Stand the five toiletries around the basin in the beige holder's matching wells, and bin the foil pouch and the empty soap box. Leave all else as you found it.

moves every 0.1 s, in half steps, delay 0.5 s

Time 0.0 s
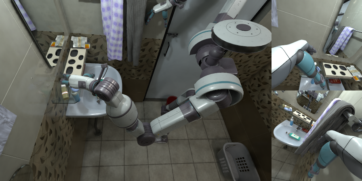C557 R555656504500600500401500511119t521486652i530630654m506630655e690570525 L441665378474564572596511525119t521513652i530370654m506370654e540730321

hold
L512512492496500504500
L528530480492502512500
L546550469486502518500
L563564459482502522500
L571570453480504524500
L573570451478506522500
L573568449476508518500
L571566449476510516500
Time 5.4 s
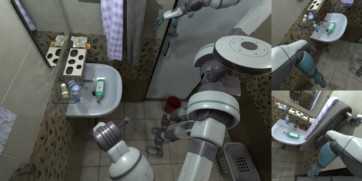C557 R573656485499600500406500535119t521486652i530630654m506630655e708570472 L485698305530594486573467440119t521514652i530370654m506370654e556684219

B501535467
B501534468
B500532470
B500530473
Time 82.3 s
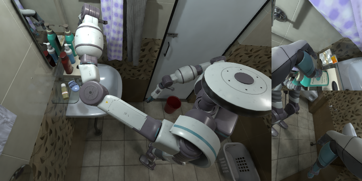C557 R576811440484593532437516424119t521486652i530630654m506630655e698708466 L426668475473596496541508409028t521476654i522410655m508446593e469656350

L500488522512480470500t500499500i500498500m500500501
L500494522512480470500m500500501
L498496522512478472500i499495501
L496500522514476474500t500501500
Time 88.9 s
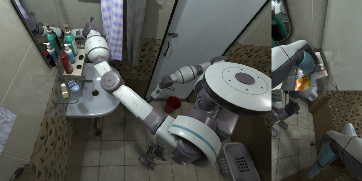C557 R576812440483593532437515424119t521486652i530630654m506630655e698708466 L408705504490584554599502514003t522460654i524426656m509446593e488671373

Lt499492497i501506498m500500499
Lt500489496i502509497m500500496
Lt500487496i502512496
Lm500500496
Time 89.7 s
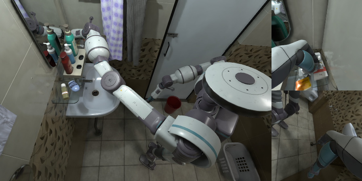C557 R576812440484593532437515424119t521486652i530630654m506630655e698708466 L408705504490584554599502514000t522455654i525435655m509446590e488671373

Lm500500496
L498500500m500500496
L498494498m500499497
L500486498m500499498e490488494
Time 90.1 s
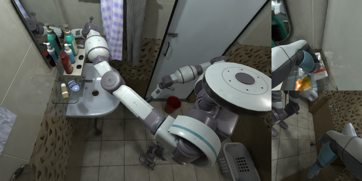C557 R576812440483593532437515424119t521486652i530630654m506630655e698708466 L408705504490584554599502514000t522455654i525435655m509446585e488671373

L500478496e490482494
L500470494e490480492
L502462490e484480486
L504458486498500500500
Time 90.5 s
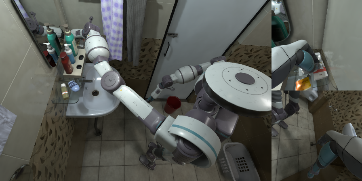C557 R576812440483593532437515424119t521486652i530630654m506630655e698708466 L408704503490584554599502514000t522455654i525435655m509445580e487671373

L504458484
L506466488500500500500
L502486494
L500498500
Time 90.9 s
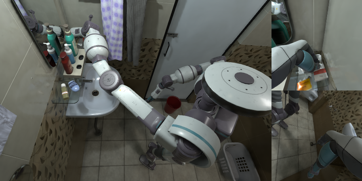C557 R576811440483593532437515424119t521486652i530630654m506630655e698708466 L408699502490584554599502514000t521454654i525435655m509445579e485667370

hold
hold
hold
hold
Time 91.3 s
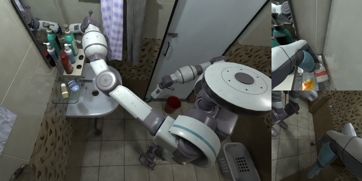C557 R576811440483593532437515424119t521486652i530630654m506630655e698708466 L409691499490584554599503515000t521454653i525435655m509445579e482664367

hold
hold
hold
Li501508497
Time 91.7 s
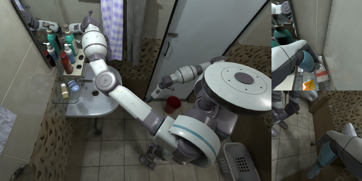C557 R576812440484593532437515424119t521486652i530630654m506630655e698708466 L409691500490584553599503515000t520454653i525436655m509445579e482664367

hold
hold
hold
hold
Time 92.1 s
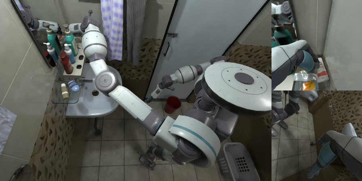C557 R576811440483593532437515424119t521486652i530630654m506630655e698708466 L409691500490584554599503515000t520452653i526438654m509445579e482664367

Lt502497499i500502499m500499499
Lt502498499i500501500m500500502
Lm500501504
Rt500502501i500498501m500497500 L510498496502500498500t502498499m500501505
Rt500506501i500494501m500494500 L532492490504500494500i501502499
Rt500509501i500491501m500491500 L554488479504500488500m500500502
Rt500510501i500490500m500490500 L574484467506500484500
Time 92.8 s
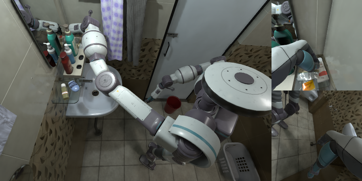C557 R576812440484593532437515424119t521486652i530630654m506630655e698708466 L409691500490584554599503515000t520452653i525436655m509444579e482664367

Rt500510500i500491500m500489500 L589482455508502480500m500500501e457522435
Rt500510500i500491500m500489500 L593484447508502478500e459522433
Rt500511500i500490500m500489500 L591486441506500478500e465526438
Rt500509500i500494500m500497500 L591492437504500478500e469530442
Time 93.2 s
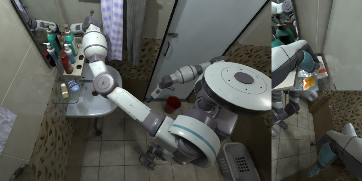C557 R576812440483593532437515424110t522493653i530623655m506624654e698708466 L415690498493583556599498515000t520453652i526437655m509445584e478667362

Rt500499500i500501500m500499500 L589496435504502480500e473532444
Rt499500500i500499500m500498500 L583500431504500480500e479532444
Rt500510500i500493500m500496500 L579508425502500480500e481534446
Rt501530497i500480499m500490499 L573514421500500480500e483534444
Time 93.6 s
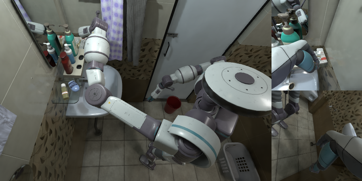C557 R576811440483593532437515424084t522506653i530610655m506610654e698708466 L435686487504579561598484515000t520452652i526436655m509445585e469672348

Rt500499500i500501500m500499500 L565522417498498482500e485536444
Ri500506500 L559524415498498484500e487536440
Ri500510500 L551534411496498484500e489538436
L543538407494498486500e489536432
